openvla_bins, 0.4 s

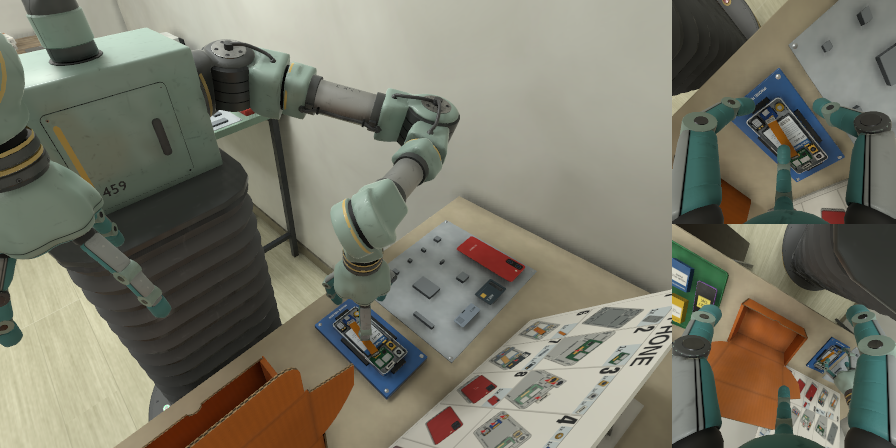R -260 70 403, 4 75 67, 75 -46 48, 142, tips 0 -82 147, 71 41 147, -71 41 147. L 45 153 673, 3 65 76, 83 -44 34, 74, tips 0 45 146, 39 -23 147, -39 -23 147. Base. Camera 608, -4 -75 -66

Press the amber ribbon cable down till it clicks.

128 128 128 128 128 128 255 128 128 128 128 128 128 128 128 128 128 130 131 128 128 128 133 128 128 128 128 128 128 128 128 128 128 128 128
